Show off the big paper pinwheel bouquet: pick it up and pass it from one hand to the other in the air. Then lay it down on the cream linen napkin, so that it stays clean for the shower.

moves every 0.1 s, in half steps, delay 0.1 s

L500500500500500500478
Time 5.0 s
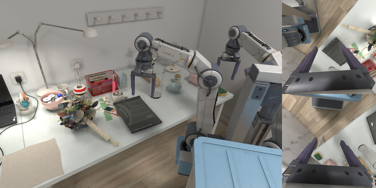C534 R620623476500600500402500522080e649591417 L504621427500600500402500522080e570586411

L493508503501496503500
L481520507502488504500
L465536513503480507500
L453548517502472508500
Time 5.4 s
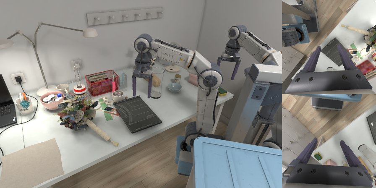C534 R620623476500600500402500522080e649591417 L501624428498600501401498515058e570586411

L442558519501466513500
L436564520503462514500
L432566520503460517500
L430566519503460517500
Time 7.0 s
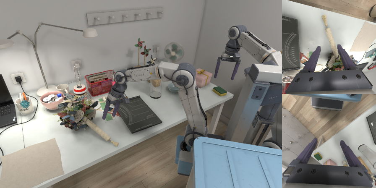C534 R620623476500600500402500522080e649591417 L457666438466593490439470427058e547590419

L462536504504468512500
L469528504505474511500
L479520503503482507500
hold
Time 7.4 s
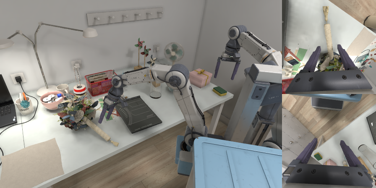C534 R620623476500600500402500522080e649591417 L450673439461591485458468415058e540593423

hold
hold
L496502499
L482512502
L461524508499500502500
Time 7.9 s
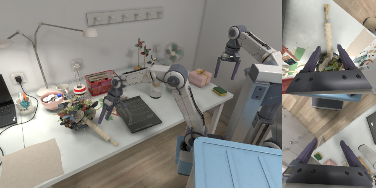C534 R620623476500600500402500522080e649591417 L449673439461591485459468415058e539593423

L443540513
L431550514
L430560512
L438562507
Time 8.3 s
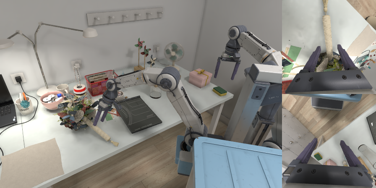C534 R620623476500600500402500522080e649591417 L440680441461591484459467415058e531599426

L454558501
L469546496
L483528496
hold
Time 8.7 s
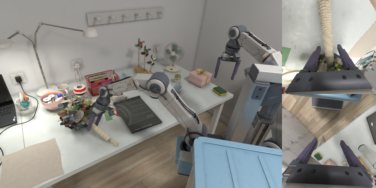C534 R620623476500600500402500522080e649591417 L431690441461591484459467415058e521606429

hold
L500500500500500500460
L502498501500500500460
L502498501500500500460
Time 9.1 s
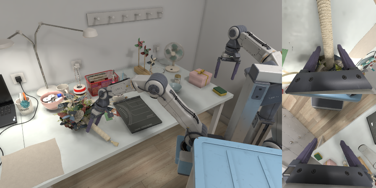C534 R620623476500600500402500522080e649591417 L430692441460590484459467415044e520607429

L500498500500500500471
hold
L500500500
hold
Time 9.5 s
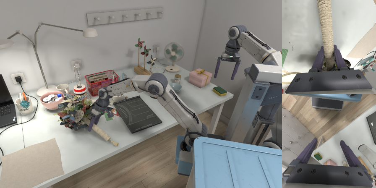C534 R620623476500600500402500522080e649591417 L430692441461591484459467415029e520607429

hold
hold
hold
L500478500
L503456499500502500500
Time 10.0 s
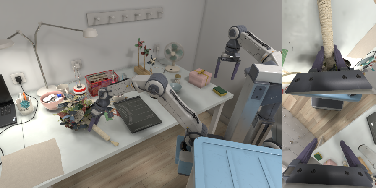C534 R620623476500600500402500522080e649591417 L430692441461590484459467415029e520607429

L507430504
L515418510502504501500
L525420516503508502500
L533432519502510501500
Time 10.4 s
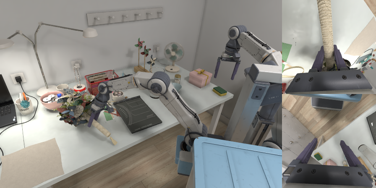C534 R620623476500600500402500522080e649591417 L431682442461591485458467415029e523604428

L526460515502508501500
hold
hold
L499498502
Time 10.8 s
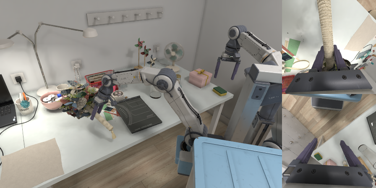C534 R620623476500600500402500522080e649591417 L436673445460591487454468417029e529600427

hold
L500498500
hold
L500498500501500503500
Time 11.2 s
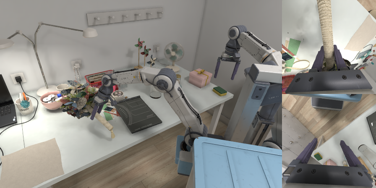C534 R620623476500600500402500522080e649591417 L436673445460591487454468417029e529600427

hold
hold
L515490510502506501500
L537476524501512503500
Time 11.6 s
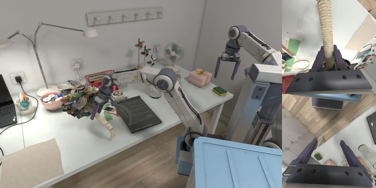C534 R620623476500600500402500522080e649591417 L436673445459590487454468417029e530599427

L563462542501520503500
L582454554502526501500
L595448560504530501500
L599442560504532501500
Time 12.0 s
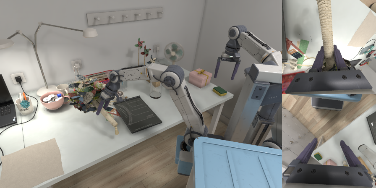C534 R620623476500600500402500522080e649591417 L446667451457590492446467423029e538595426

L599436558503532502500
L597432557502534501500
L594428557503534499500
L594426557503534499500
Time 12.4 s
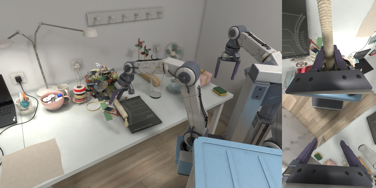C534 R620623476500600500402500522080e649591417 L463656462455589503431467435029e554589422

L592422556504534501500
L592420553504536501500
L592418553504538501500
L592420553504538501500
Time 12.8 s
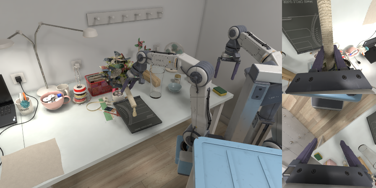C534 R620623476500600500402500522080e649591417 L483641473457589515417468454029e567586415

L595422553506538499500
L597424552506540499500
L602430553506542499500
L605438552506544499500
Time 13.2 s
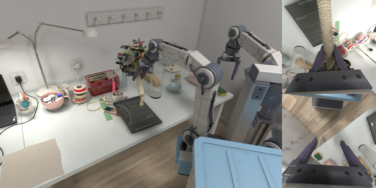C534 R620623476500600500402500522080e649591417 L498629482461589526409469472029e571586412

L604452549506544499500
L605468548504544498500
L606488543504544498500
L606506539506546499500
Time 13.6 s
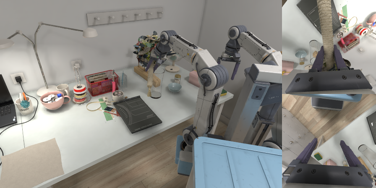C534 R620623476500600500402500522080e649591417 L517619491470588537405469497029e573586408

L606530532506546499500
L605552526506544499500
L601574518504540498500
L594588514504538498500
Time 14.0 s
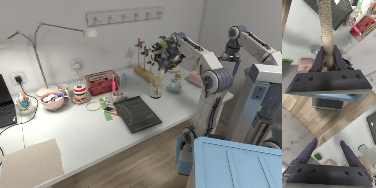C534 R620623476500600500402500522080e649591417 L536624497482587546408469524029e576586402

L585598508502534497500
L577604503502532497500
L569610500502528497500
L563612496504526498500
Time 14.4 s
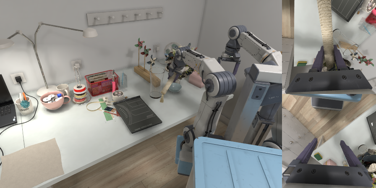C534 R620623476500600500402500522080e649591417 L552641499494587550415469544029e576587397

L557610494504524498500
L550604492501522498500
L542590494501518498500
L535572494501514498500
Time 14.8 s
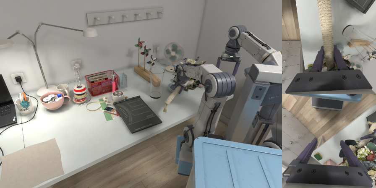C534 R620623476500600500402500522080e649591417 L564664498503586551424469557029e574587397

L522544495
L511520498
hold
hold
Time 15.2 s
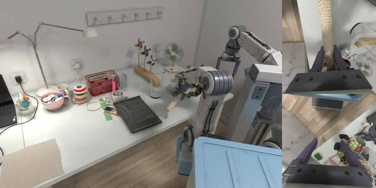C534 R620623476500600500402500522080e649591417 L568672497506586551427469560029e574586399

L514506512501500498500
L530514524502502497500
L545522537501502496500
L552526544
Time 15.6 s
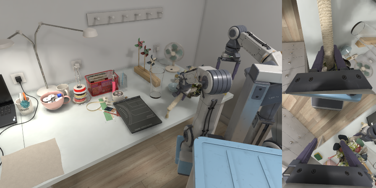C534 R620623476500600500402500522080e649591417 L570673499506586551427469561029e573586401

L559528548
L561530550
L559538546499500502500
L552546541497500505500
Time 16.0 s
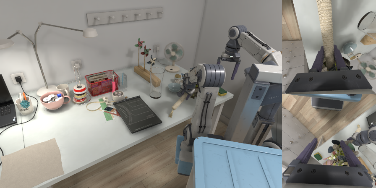C534 R620623476500600500402500522080e649591417 L580678508507586551427470561029e572586413

L540550531492500509500
L526548522490500512500
L514538512491500511500
L507530504492500509500
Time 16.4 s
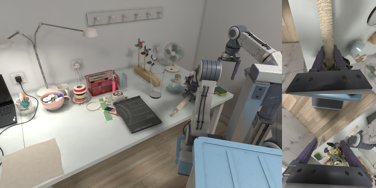C534 R620623476500600500402500522080e649591417 L587688514501589545429469563029e576588429

hold
L501508498
hold
hold
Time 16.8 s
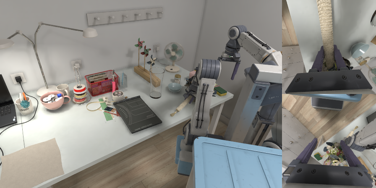C534 R620623476500600500402500522080e649591417 L588691515499590544429469563029e577588431

hold
hold
hold
L500500500499500502515
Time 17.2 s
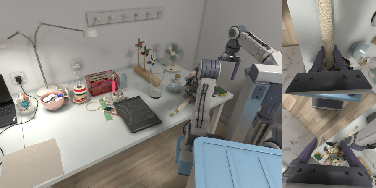C534 R620623476500600500402500522080e649591417 L588691515499590544429469563029e577588431

hold
hold
L500500500
L499498497
L501482491
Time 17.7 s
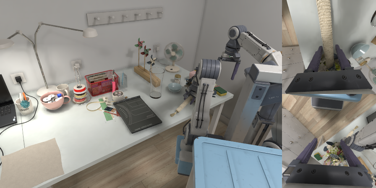C534 R620623476500600500402500522080e649591417 L588691515498590543429468563044e577588431

L500460481
L500436471
L494418465500500500514
L480404468
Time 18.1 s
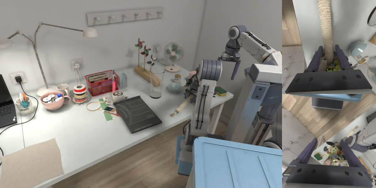C534 R620623476500600500402500522080e649591417 L588683511498590543429468563044e575586421

L466396475
L447396489
L435400498
L424404503
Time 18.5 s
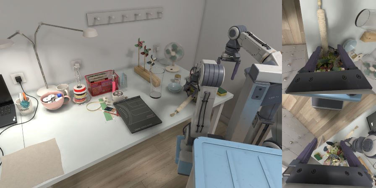C534 R620623476500600500402500522080e649591417 L581665507498590543429468563058e572586409

L423406500
L427414498
L437424494
L448440495
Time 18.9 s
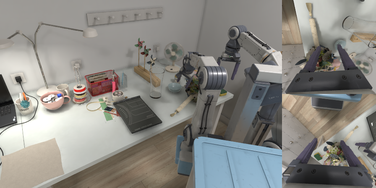C534 R620623476500600500402500522080e649591417 L569650507499590543429469564058e572586407

R499502502500500500478 L462454496
R487514508503504502500 L478474497
R473532516509510504500
R456552526516516508500 L497498501
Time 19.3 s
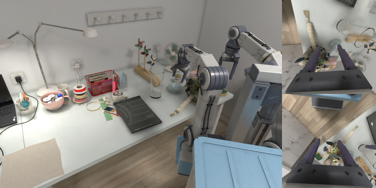C534 R619623476500600501403500522058e649591417 L561641506499590543430469564058e573586406

R445566533519520510500
R434580538523524513500
R428588541524528514500
R428592541526528515500
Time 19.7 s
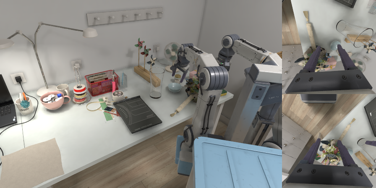C534 R610635482495599512406491533058e649590413 L561641506498590543429468563058e573586406

R428594541528528516500
R429596539527528518500
R431596536526530519500
R436592532524528518500
